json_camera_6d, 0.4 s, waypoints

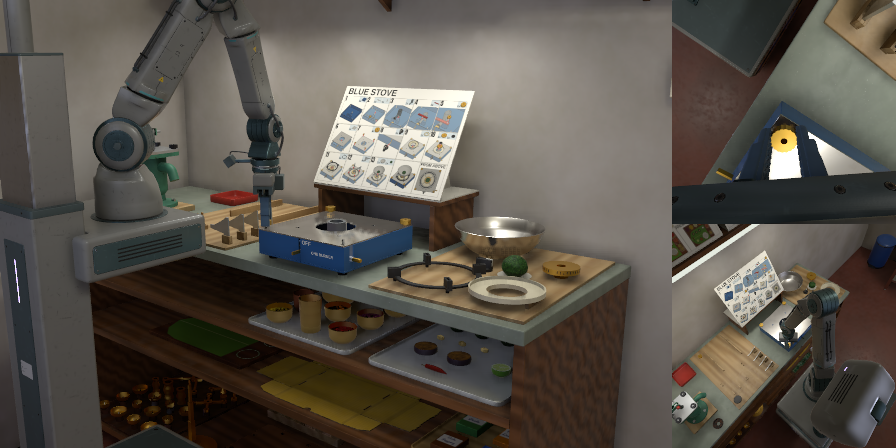R -171 -10 1818, -1 97 23, 2 -23 97, 24. Base. Camera 508, 0 -97 -23
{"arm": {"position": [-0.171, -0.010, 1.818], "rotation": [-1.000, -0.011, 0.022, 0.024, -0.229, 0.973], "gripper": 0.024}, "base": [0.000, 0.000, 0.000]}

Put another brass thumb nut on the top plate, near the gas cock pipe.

{"arm": {"position": [-0.170, -0.005, 1.819], "rotation": [-0.591, -0.181, 0.786, 0.807, -0.134, 0.575], "gripper": 0.000}, "base": [0.000, 0.000, 0.000]}
